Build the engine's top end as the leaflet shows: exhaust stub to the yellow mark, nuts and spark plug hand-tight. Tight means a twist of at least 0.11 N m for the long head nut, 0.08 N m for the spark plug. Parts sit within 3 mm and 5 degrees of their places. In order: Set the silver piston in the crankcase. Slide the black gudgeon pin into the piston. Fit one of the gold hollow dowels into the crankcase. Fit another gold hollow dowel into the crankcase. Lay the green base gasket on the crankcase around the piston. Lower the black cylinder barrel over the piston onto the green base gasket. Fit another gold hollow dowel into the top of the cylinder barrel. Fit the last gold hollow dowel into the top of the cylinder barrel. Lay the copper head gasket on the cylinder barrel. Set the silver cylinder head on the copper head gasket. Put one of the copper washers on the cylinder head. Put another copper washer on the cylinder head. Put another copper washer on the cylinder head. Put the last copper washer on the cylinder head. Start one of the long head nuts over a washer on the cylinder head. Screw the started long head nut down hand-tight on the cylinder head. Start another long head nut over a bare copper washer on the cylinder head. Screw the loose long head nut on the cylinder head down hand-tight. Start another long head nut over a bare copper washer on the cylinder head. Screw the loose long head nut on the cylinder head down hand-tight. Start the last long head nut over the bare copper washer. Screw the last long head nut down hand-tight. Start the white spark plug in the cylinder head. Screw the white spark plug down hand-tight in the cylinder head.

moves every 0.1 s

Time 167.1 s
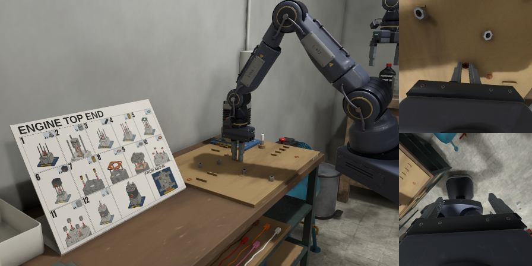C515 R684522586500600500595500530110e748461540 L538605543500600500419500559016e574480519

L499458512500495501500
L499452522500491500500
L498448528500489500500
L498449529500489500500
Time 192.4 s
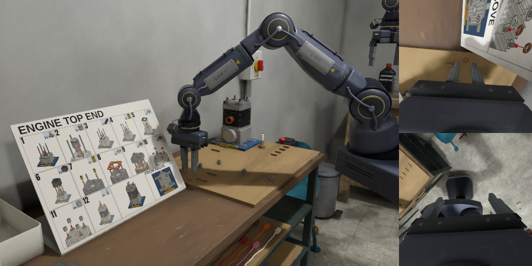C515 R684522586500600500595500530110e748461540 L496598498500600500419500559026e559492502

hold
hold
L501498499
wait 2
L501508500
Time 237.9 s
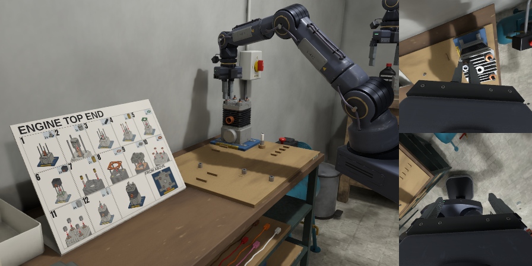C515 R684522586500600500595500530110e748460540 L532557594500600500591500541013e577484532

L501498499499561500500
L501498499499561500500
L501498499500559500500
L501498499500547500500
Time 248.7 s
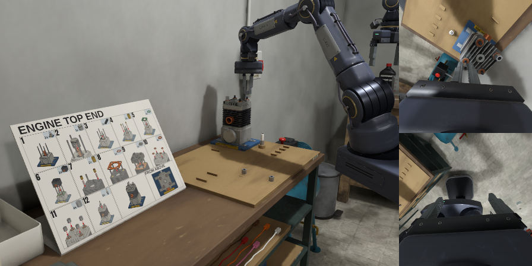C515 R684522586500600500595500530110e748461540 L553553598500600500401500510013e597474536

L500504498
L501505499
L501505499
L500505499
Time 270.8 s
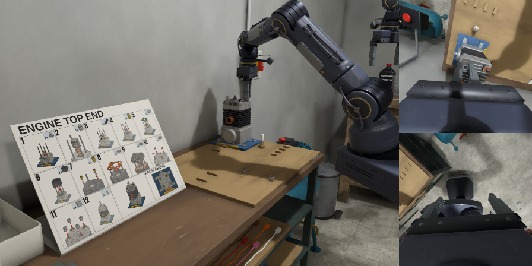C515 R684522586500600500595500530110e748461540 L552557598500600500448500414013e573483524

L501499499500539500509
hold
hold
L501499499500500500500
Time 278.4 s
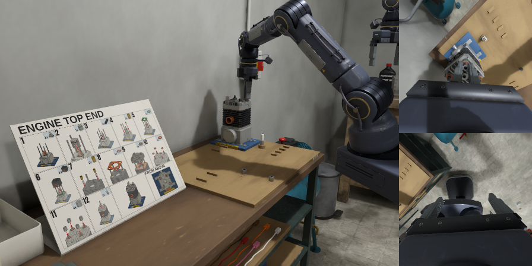C515 R684522586500600500595500530110e748461540 L553557598499600500515500401013e576481525

L501499499500501500513
hold
hold
hold
hold
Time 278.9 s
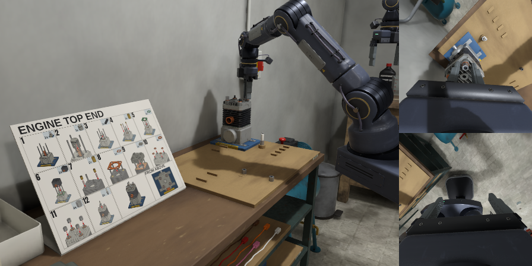C515 R684522586500600500595500530110e748461540 L553557598499600500515500401026e576481525

hold
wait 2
L501486498
L500474496500499500500
L499467488500495500500
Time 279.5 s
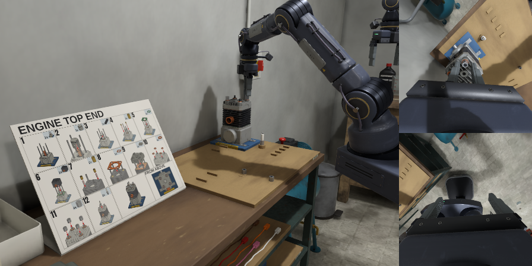C515 R684522586500600500595500530110e748461540 L552552597499600500515501401026e577480523

L498471477500490500500
L496480465500482500500
L495491455500476500500
L494503450500474500500
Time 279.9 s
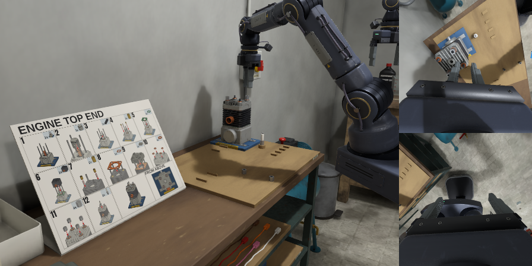C515 R684522586500600500595500530110e748461540 L551544585499600500537501407026e581473513

L493510449500474500500
L494516453500473500500
L495521458500473500500
L496525461500474500500
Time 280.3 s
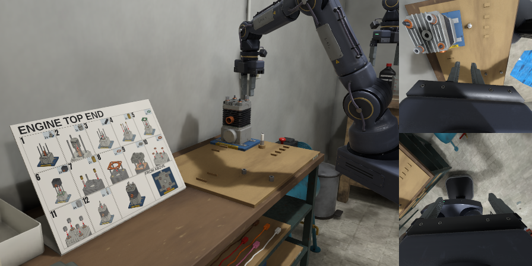C515 R684522586500600500595500530110e748461540 L548551565499600501569501428026e586467501

L495529460500474499500
L495532460500474499500
L495533460500474500500
L496533460500474500500
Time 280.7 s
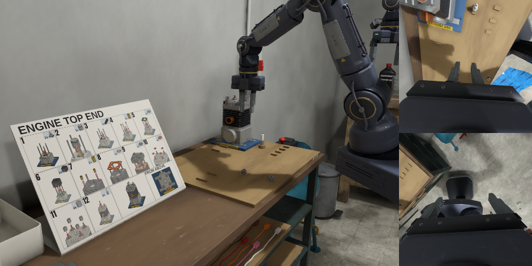C515 R684522586500600500595500530110e748461540 L546564549500600500591500458026e589466496

L496532461500474500500
L496533460500473500500
L495533460500473500500
L495533460500473500500
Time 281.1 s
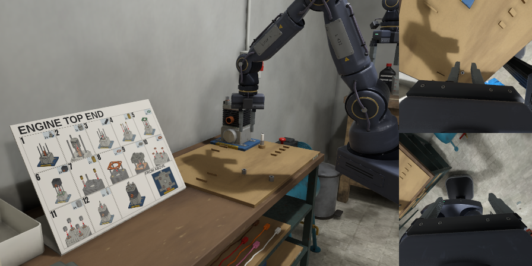C515 R684522586500600500595500530110e748461540 L544578533500600501600500495026e588466495

L495533460500474500500
L496533460499474500500
L496531462499475500500
L496524470500480501500
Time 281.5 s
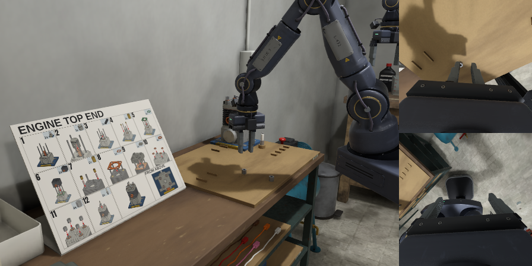C515 R684522586500600500595500530110e748461540 L542591517500600500595500532026e583469496

L498517478500486501500
L500508489500493500500
hold
L500499499
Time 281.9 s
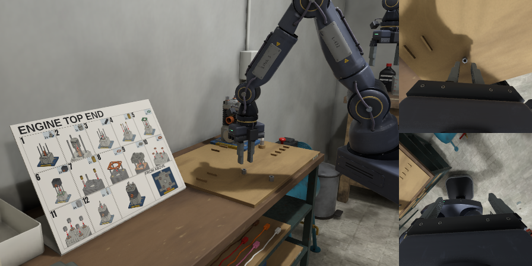C515 R684522586500600500595500530110e748461540 L542596512500600500590500545026e580471496

hold
L501501500
L500509500500501500500
L499517500500502500500
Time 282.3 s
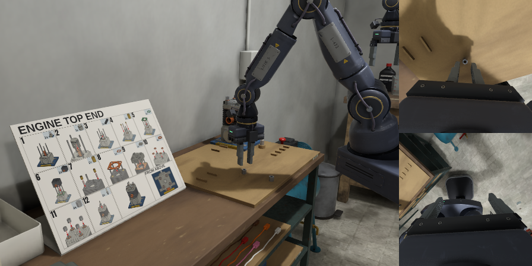C515 R684522586500600500595500530110e748461540 L541599512500600500590500543026e579472496

L499521500
L500518500
L501511499
hold
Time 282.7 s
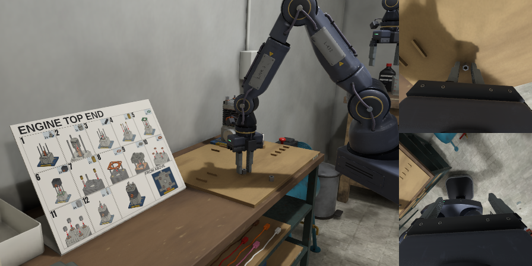C515 R684522586500600500595500530110e748461540 L541605512500600500590500543026e573476498

hold
L501499499500500501474
hold
L501499500
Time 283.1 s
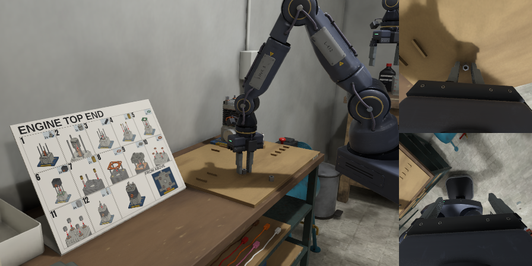C515 R684522586500600500595500530110e748461540 L541605512499600500590501543022e573476499

hold
hold
hold
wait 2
L501486501500499500500
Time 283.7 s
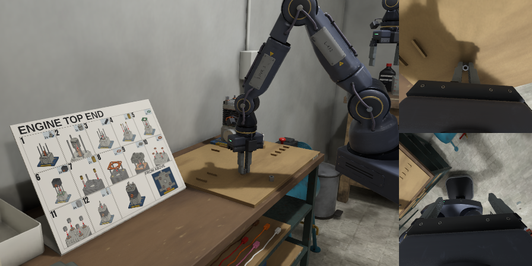C515 R684522586500600500595500530110e748461540 L541605512499600500590501543013e573476499

L501473505500496500500
L502466515500484500500
L503467525500471500500
L503468532500463500500
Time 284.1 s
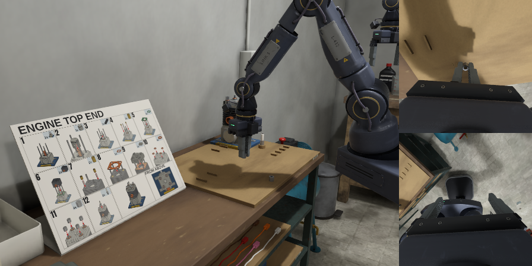C515 R684522586500600500595500530110e748461540 L541592519499600499575501566013e581470498

L503469534500462500500
L503468535501461500500
L503468535501461500500
L503468536501460500500e508496501
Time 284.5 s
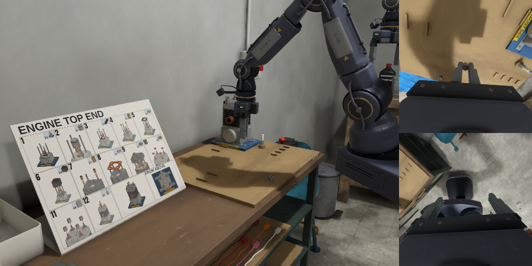C515 R684522586500600500595500530110e748461540 L542579534499600500529500596013e588466500

L502469536500460500500
L502468535500460500500
L503468535500461500500
L503469534500461500500
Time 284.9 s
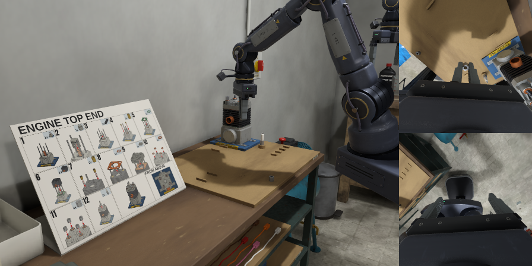C515 R684522586500600500595500530110e748461540 L543566549500600500474500596013e590465502

L503470534501461501500
L503472534501461501500
L503475533500461500500
L503478537500462500500
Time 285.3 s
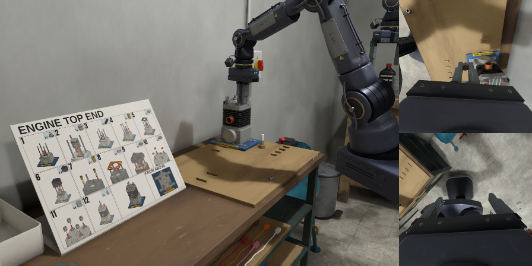C515 R684522586500600500595500530110e748461540 L543555564500600499427500568013e591466508

L503481542501461500500
L503487544501461501500
L503494543500464500500
L503501533500472500500
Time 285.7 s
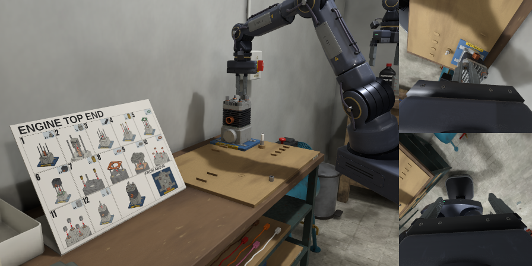C515 R684522586500600500595500530110e748461540 L544551582500600499402500522013e591469521

L502504522501481500500
L501503509501491501500
hold
hold
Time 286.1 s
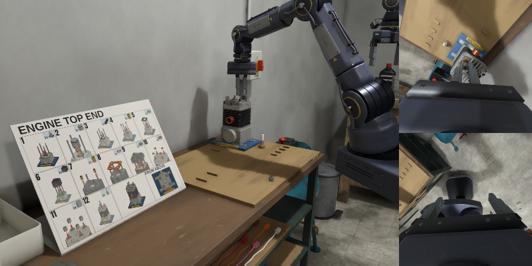C515 R684522586500600500595500530110e748461540 L544552586499600500401499510013e591471526

L501499499500500500500
hold
L500501499
L499503499
L499504499
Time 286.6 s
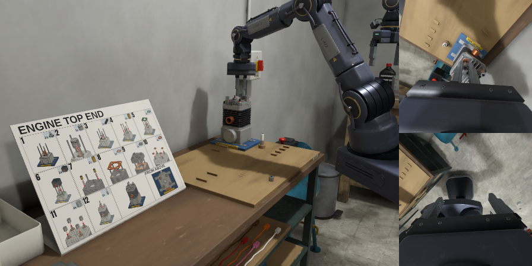C515 R684522586500600500595500530110e748461540 L544553586499600500401500510013e591472526

L500505499
L501505499
L501505499
L501505499
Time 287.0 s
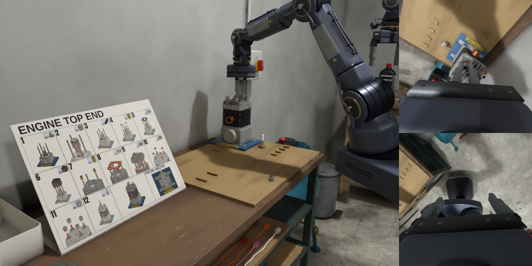C515 R684522586500600500595500530110e748461540 L544555586499600500401499510013e590472527

L501504499
L501502499
hold
hold
L501500500500524500500
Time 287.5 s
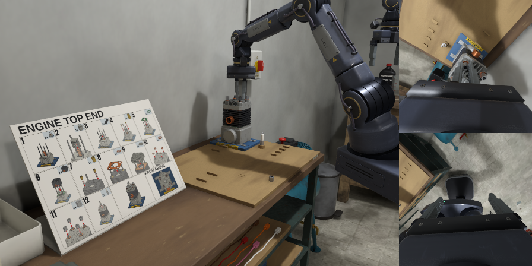C515 R684522586500600500595500530110e748461540 L544556586499600500401500510013e590472527

L501500500500549500500
L501500500500563500500
L501500500500564499500
L501500500500563499500
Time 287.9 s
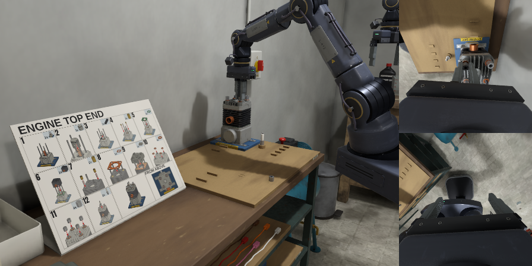C515 R684522586500600500595500530110e748461540 L544556586500600500435500576013e587473525

L501500500500563500500
L501500500500562500500
L501500500500562500500e488504493
L501500500500563500500
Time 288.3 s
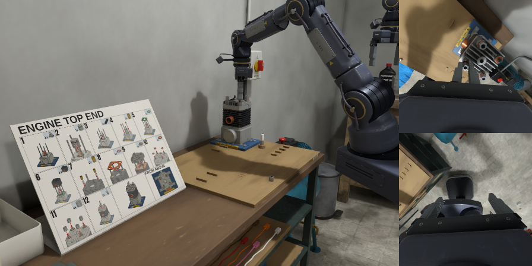C515 R684522586500600500595500530110e748461540 L544556586499600500517500599013e583474522

L501500500499564500500
L501500500499564500500
L501500500500563500500
L501500500500563500500
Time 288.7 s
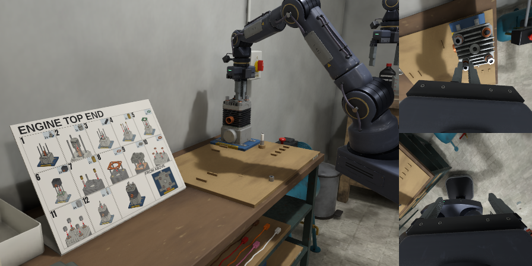C515 R684522586500600500595500530110e748461540 L544556586499600500588500548013e580475520

L501500500499563500500
L501500500499564500500
L501500500500563500500
L501500500500562500500
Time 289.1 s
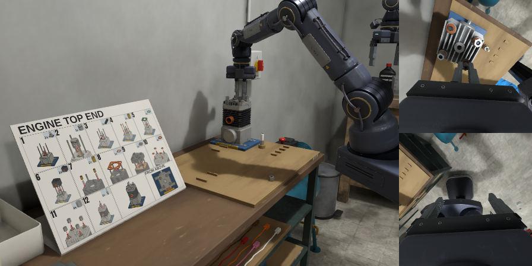C515 R684522586500600500595500530110e748461540 L544556586499600500593501462013e577477518

L501500500500563500500
L501500500500563499500
L501499500500564500500
L501499500500563500500e489508495
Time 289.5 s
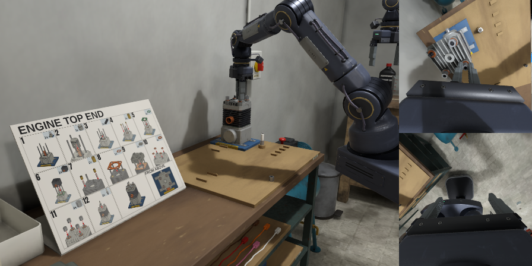C515 R684522586500600500595500530110e748461540 L544556586500600500528500404013e574479516

L501499500500562500500
L501499500500563500500
L501499500500559500510
L501499500500539500509
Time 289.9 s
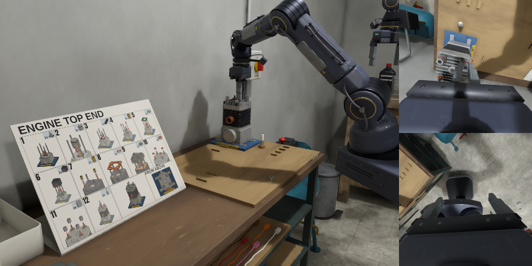C515 R684522586500600500595500530110e748461540 L544556586500600500445500416013e570481514

hold
hold
hold
hold
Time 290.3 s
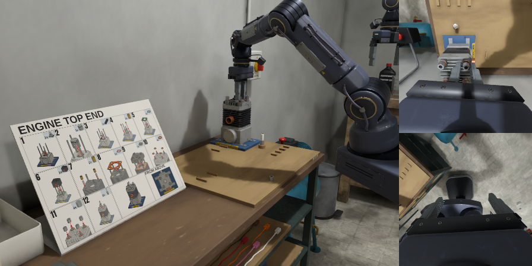C515 R684522586500600500595500530110e748461540 L544556586500600500435500424022e570482513

L501499499500500500500
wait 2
L501499499500476500500
L501499499500451500500
L501499499500439500500
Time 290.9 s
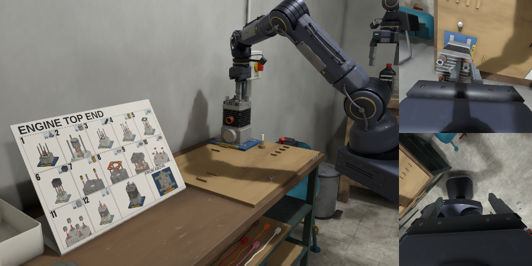C515 R684522586500600500595500530110e748461540 L544557586500600500462500408022e571481514

L501499499500438500500
L501499499500440501500
L501499499500439501500
L501499499500438500500
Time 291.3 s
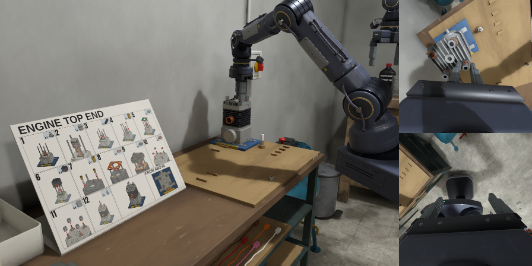C515 R684522586500600500595500530110e748461540 L544557586500600500547500412022e575478516

L501499499501439500500
L501499499500438501500
L501499499500439500500e505498504
L501499500500438500500
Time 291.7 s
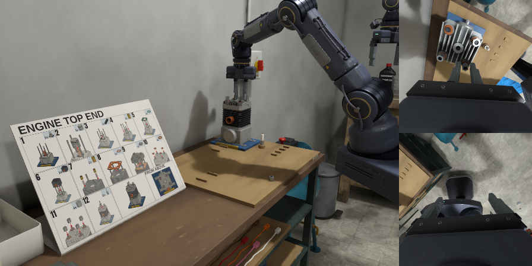C515 R684522586500600500595500530110e748461540 L544556586500600500598500478022e578477518

L500499499500438500500
L501499499501439501500
L501499499501440501500
L502499499500439500500
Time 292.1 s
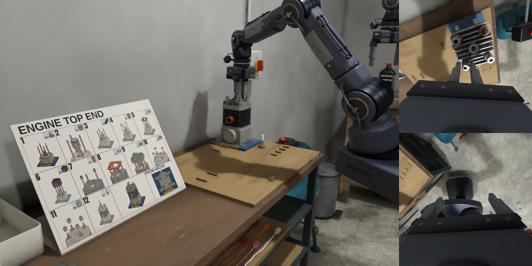C515 R684522586500600500595500530110e748461540 L544557586499600500579500561022e581475520

L501499499500438500500
L501499499500438500500
L501499499501440500500
L501499499501438500500
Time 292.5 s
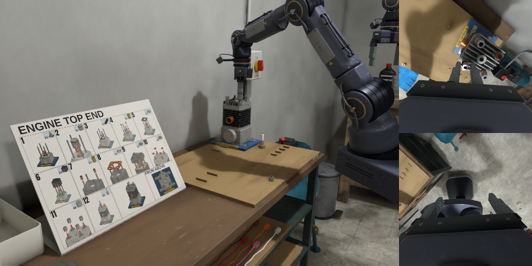C515 R684522586500600500595500530110e748461540 L544556586500600500505500600022e584474523

L501499499500438500500
L501499499500439500500e505499506
L501499500500438500500
L501499499500439501500
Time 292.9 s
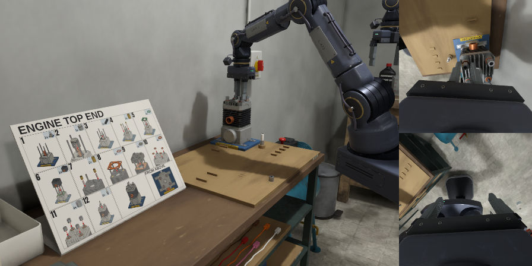C515 R684522586500600500595500530110e748461540 L544556586500600500426500567022e587473525

L501499499500443501478
L501499499500463500500
hold
hold
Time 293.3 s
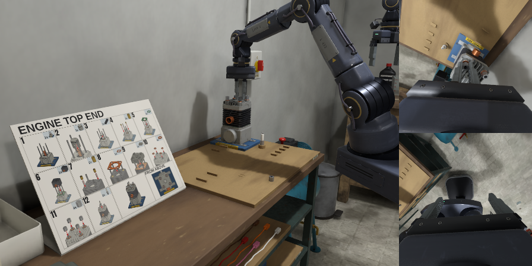C515 R684522586500600500595500530110e748461540 L544556586500600500402500518014e589472527

hold
hold
L501499499500525500500
L501499499500549500500
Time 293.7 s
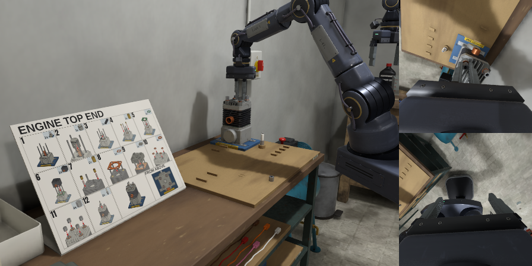C515 R684522586500600500595500530110e748461540 L544556586500600500409500540013e589473527

L501499499500561500500
L501499499500561500500
L501499499500563500500
L501499499500564499500
